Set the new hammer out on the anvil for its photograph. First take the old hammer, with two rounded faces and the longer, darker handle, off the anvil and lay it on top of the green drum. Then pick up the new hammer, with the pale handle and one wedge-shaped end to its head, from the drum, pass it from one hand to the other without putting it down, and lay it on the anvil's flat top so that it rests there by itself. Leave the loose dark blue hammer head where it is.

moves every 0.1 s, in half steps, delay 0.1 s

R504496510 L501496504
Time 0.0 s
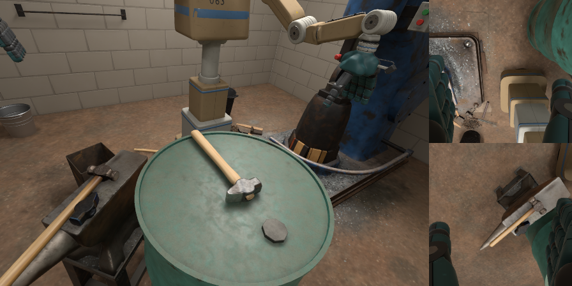C536 R343547399500600501587500550157t500404681i543593684m514593684r486593684l457593684e378476475 L636577446500600500413500450156t500597680i543407683m514407683r486407683l457407683e604528521

R508502509500508500500t500506500i500494500m500494500r500494500l500494500
R514512508500522500500t500511500i500489500m500489500r500489500l500489500
R520524509500540500500t500511500i500489500m500489500r500489500l500489500
R527534505502556500500t500510499i500489500m500489500r500489500l500489500
R533544504502570500500t500509499i500489500m500489500r500489500l500489500
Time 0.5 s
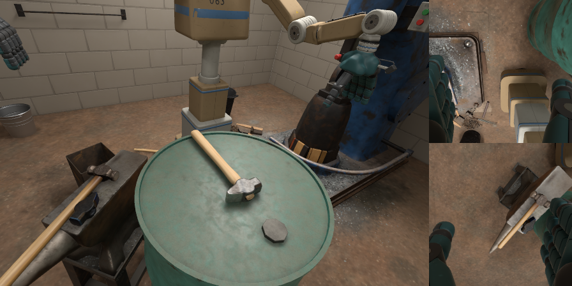C536 R346553399500600502597499523141t500415681i543581684m514581684r486581684l457581684e378479475 L636577446500600500413500450156t500597680i543407683m514407683r486407683l457407683e605528521

R539554501502582500500t500510499i500489499m500489499r500489499l500489499
R541558501504588501500t500510499i500490499m500490499r500490499l500490499 L499498504
R543558501504588501500t500511500i500491500m500491500r500491500l500491500
R543558501502588502500t500505500i500495500m500495500r500495500l500495500
R543558503500588502500t500504500i500497500m500497500r500497500l500497500
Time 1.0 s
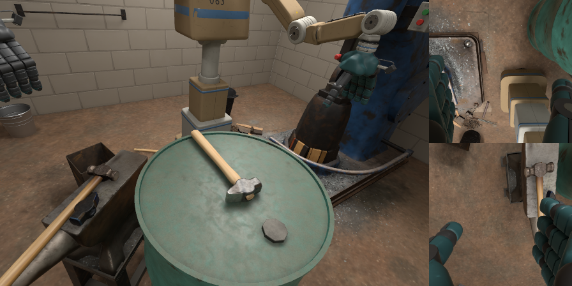C536 R357571397501600505583502444114t500428681i543567684m514567684r486567684l457567684e379492474 L636577446500600500413500450156t500597680i543407683m514407683r486407683l457407683e604528521

R543558503500588502500t500499500i500500499m500500499r500500499l500500499
R543558501502588502500t500505500i500498500m500498500r500498500l500498500
R543558501500588502500t500502500i500499500m500499500r500499500l500499500
R545558500500588502500t500503500i500498500m500498500r500498500l500498500
R543558503500588502500t500508501i500496501m500496501r500496501l500496501
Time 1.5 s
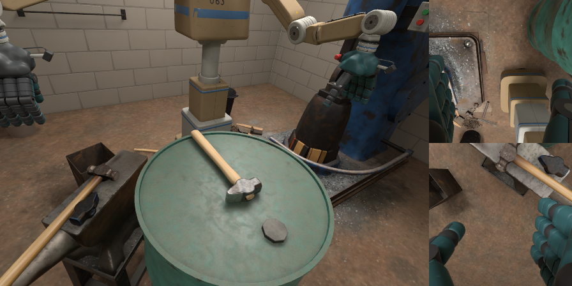C536 R367586396502600505520505402110t500430681i543565683m514565683r486565683l457565683e382502473 L636577446500600500413500450156t500597680i543407683m514407683r486407683l457407683e604529521

R545558500500588502500t500502500i500501500m500501500r500501500l500501500
R545558502500588502500i500501500m500501500r500501500l500501500
R545558502498588502500
R545556500498588502500
R545556502498588502500
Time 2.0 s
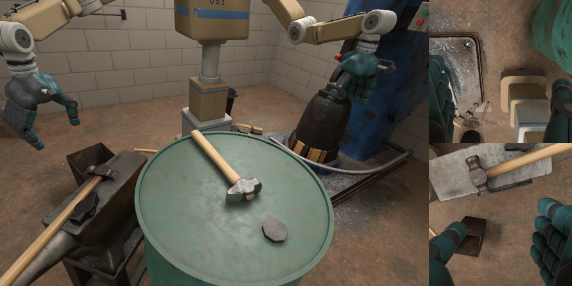C536 R379604395503600504440505420107t500432681i543565683m514565683r486565683l457565683e387515473 L636577446500600500413500450156t500597680i543407683m514407683r486407683l457407683e604529521

R545556502499588504500
R545556502499588504500
R541550503498580502500
R533542504496568503500
R527530504496554503500
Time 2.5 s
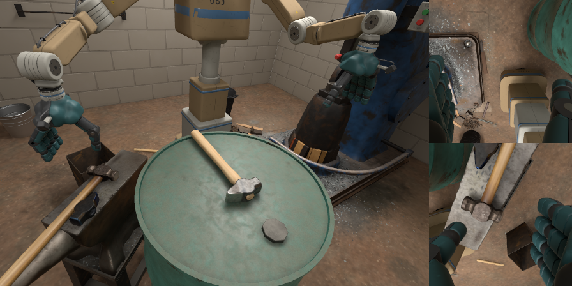C536 R391620395501600502401501489107t500432681i543565683m514565683r486565683l457565683e395527473 L636577446500600500413500450156t500597680i543407683m514407683r486407683l457407683e604529521

R521522505498540500500
R515516504498530500500
R511510504498522500500
R509504503498514500500
hold
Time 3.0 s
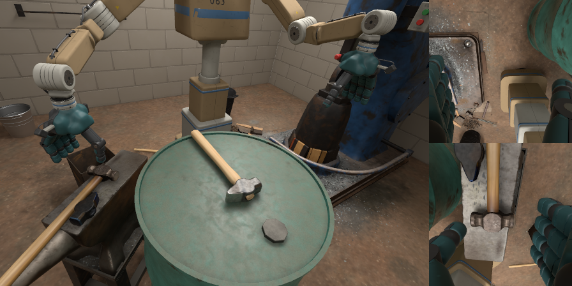C536 R395626394500600500402500521107t500432681i543565683m514565683r486565683l457565683e399532474 L636577446500600500413500450156t500597680i543407683m514407683r486407683l457407683e604529521

hold
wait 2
R501494506
R499492508
R499490508
hold
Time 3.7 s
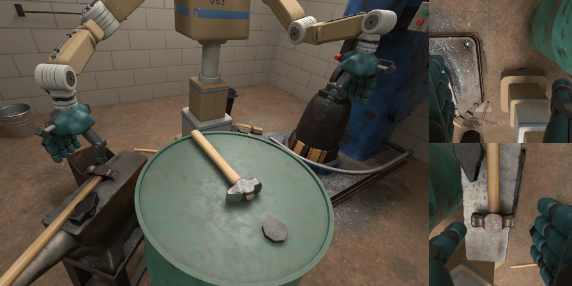C536 R396626395500600500402500522107t500432681i543565683m514565683r486565683l457565683e398532474 L636577446500600500413500450156t500597680i543407683m514407683r486407683l457407683e604529521

hold
hold
R502498502 L501500504
R501512504e514520487 L501514504e498506490
R501528504e512536488 L501530504e498524490
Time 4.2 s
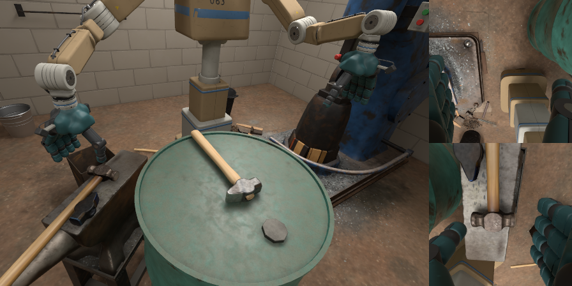C536 R396627395500600499402500522107t500432681i543565683m514565683r486565683l457565683e398533474 L636578446500600500413500450156t500597680i543407683m514407683r486407683l457407683e604530521

R501540506e514546489 L499542504e498534490
R500540502e516544487 L501542504e499532492
R501534504e514542487 L501538504e499530492
R501522504e507536491 L501524504e500526490
hold
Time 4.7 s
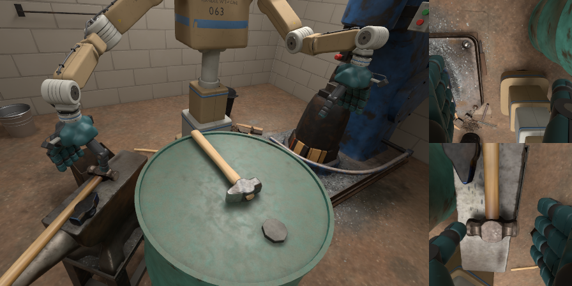C536 R396638395500600500402500522107t500432681i543565683m514565683r486565683l457565683e398544474 L636590446500600501413500450156t500597680i543407683m514407683r486407683l457407683e604541521

hold
hold
hold
hold
R502512500
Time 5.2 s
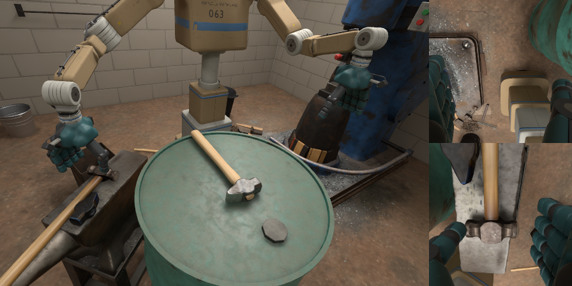C536 R396638395500600500402500522107t500432681i543565683m514565683r486565683l457565683e398544474 L636589446500600500413500450156t500597680i543407683m514407683r486407683l457407683e604541521

R502526498
R502538498
R502538498500502502500
R502534502
R501526504
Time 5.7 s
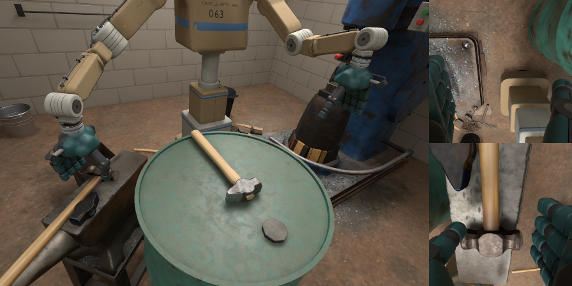C536 R396648394500600501403500523107t500432681i543565683m514565683r486565683l457565683e405547470 L636589445500600500413500450156t500597680i543407683m514407683r486407683l457407683e604541521

R501518506
R501510506
R501502506
hold
hold
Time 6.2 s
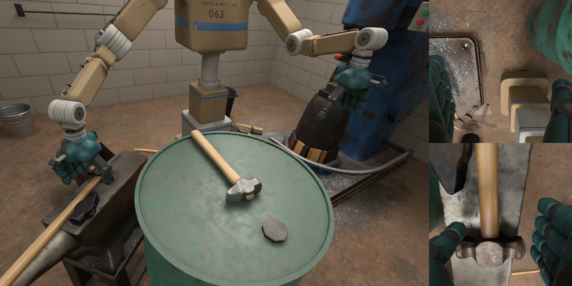C536 R396653394500600500403500523107t500432681i543565683m514565683r486565683l457565683e410549467 L636589446500600500413500450156t500597680i543407683m514407683r486407683l457407683e604541521

hold
R501498506i500499500m500499500r500499500l500499500
R501502506t500505500i500497500m500497500r500497500l500497500
R503504506t500501500
R503504504t500504500
R501506504t500510500i500495500m500495500r500495500l500495500
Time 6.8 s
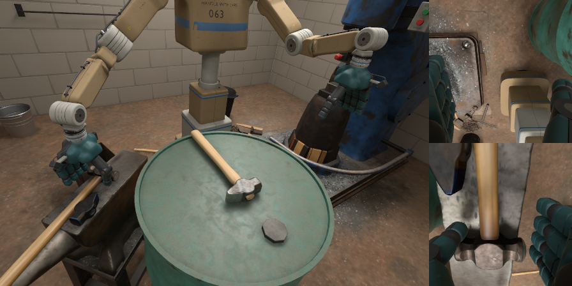C536 R396654394500600500403500523104t500434681i543563683m514563683r486563683l457563683e411549467 L636589446500600500413500450156t500597680i543407683m514407683r486407683l457407683e604541521

R501506504t500501500i500499500m500499500r500499500l500499500
R501504506
R503504506i500502500m500502500r500502500l500502500
R501508506
R503510506
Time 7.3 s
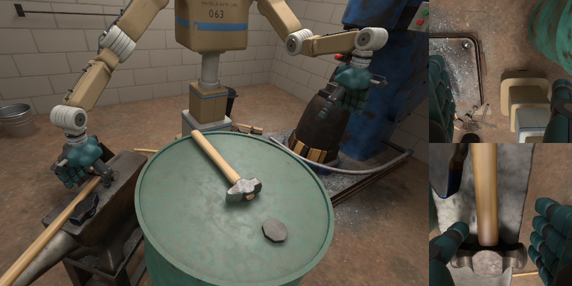C536 R396658394501600500403501523100t500436681i543562683m514562683r486562683l457562683e416548462 L636589446500600500413500450156t500597680i543407683m514407683r486407683l457407683e604541521

R504492510
Rt500499500
hold
R503492504
hold
